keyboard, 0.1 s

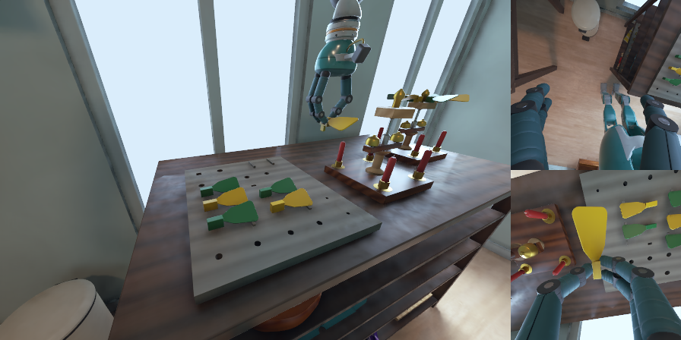R 174 57 429, 0 100 0, -97 0 -23, 7, tips 0 -11 145, 12 12 147, -12 13 146. L -409 -107 67, 0 100 0, 82 0 57, 126, tips 0 75 145, 12 -74 147, -12 -74 147. Base. Head -35 25. Camera 251, 0 42 91, 100 0 0

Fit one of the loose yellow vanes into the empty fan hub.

R> d14 r9 w2 e8 x7
